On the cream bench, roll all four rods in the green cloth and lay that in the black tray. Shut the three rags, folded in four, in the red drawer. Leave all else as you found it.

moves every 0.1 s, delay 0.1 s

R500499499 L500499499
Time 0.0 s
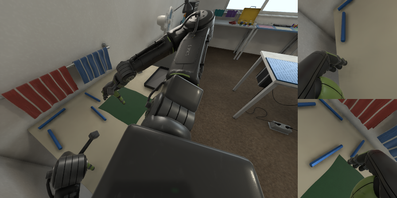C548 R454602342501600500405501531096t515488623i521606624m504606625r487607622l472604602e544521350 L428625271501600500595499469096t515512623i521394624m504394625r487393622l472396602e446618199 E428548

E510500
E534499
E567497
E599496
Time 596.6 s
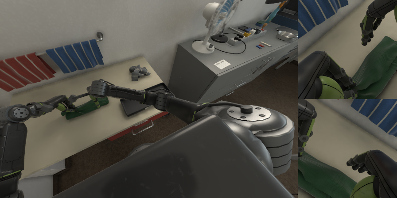C558 R420626330478597492441494580093t515493624i521601626m504601625r487601622l472599605e521600312 L394627317522597507504507400000t516468625i521454624m503453626r487453621l472451609e394602218 E474557

R500498499 L500498500501506500500
L501498500500506500500
R500498499500501500500 L501499499500505500500
L501499499500505500500
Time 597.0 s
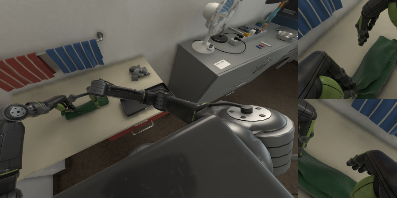C558 R420626330478597491441494580093t515493624i521601626m504601625r487601622l472599605e520599312 L394627316523597506495507400000t516468625i521454624m503453626r487453621l472451609e393601219 E474557

R500498499 L500499500500504500500
L501498500500504500500
L502498499500504500500
hold
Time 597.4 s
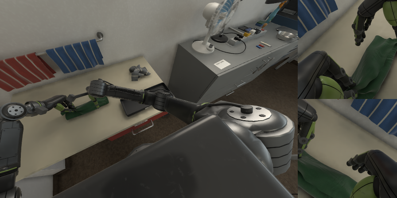C558 R420626330479597491441495581093t515493624i521601626m504601625r487601622l472599605e520599312 L394627316523597504489507401000t516468625i521454624m503453626r487453621l472451609e393600220 E474557

L500499500500501501500
hold
hold
hold
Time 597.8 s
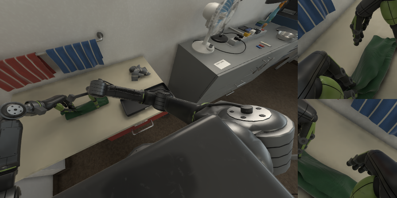C558 R420626330478597491441495581093t515493624i521601626m504601625r487601622l472599605e520599312 L393627316523597503486507401000t516468625i521454624m503453626r487453621l472451609e393600220 E474557

hold
L502498499
hold
L501498499
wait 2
R499499499 L501497500
R498500498500501500500
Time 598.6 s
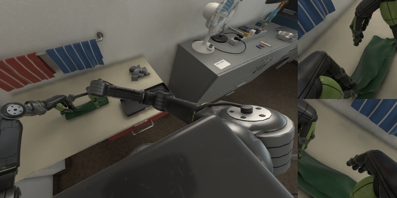C558 R420626330478597491441495581093t515493624i521601626m504601625r487601622l472599605e520599312 L394626316523597504486507401000t516468625i521454624m503453626r487453621l472451609e393600220 E474557

R497501497e494496500 L501496499
R496502497499501499500e494494502 L501495499
R495503497499502499500e493494502 L501494499
R495504496e493495501 L501494499
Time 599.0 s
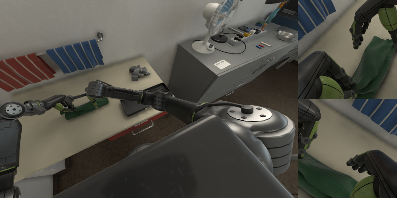C558 R418627329479597491442496582093t515493624i521601626m504601625r487601622l472599605e518598312 L394625316523597504486507401000t516468625i521454624m503453626r487453621l472451609e392600220 E474557

R495505496500501500500e494495501 L502493500
R495506497e495495502 L502493500
R496507497e496496502 L502494500
R497506497e497496501 L502493499
